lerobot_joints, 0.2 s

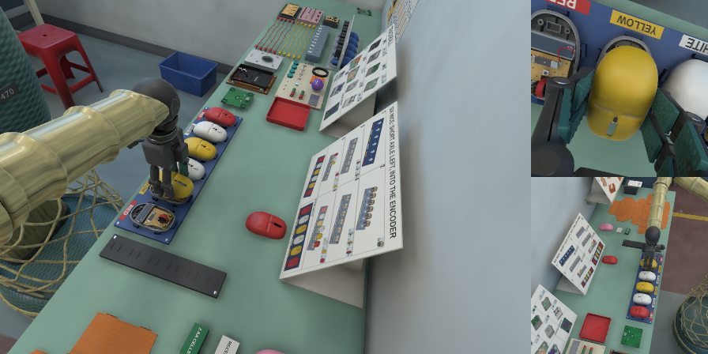R joints 104 31 71 123 93 74 -88, 564 7 65, 1 1 -100, 3 100 1, 62. Torso joints 578. Camera 837 -395 632, -7 66 -75, 96 25 13
{"j1.pos": 103.7, "j2.pos": 30.7, "j3.pos": 71.5, "j4.pos": 122.9, "j5.pos": 93.5, "j6.pos": 73.6, "j7.pos": -88.4, "grip.pos": 55, "t1.pos": 578.1}

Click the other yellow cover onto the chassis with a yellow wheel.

{"j1.pos": 103.6, "j2.pos": 30.7, "j3.pos": 71.3, "j4.pos": 123.4, "j5.pos": 93.8, "j6.pos": 73.7, "j7.pos": -88.1, "grip.pos": 54, "t1.pos": 578.2}
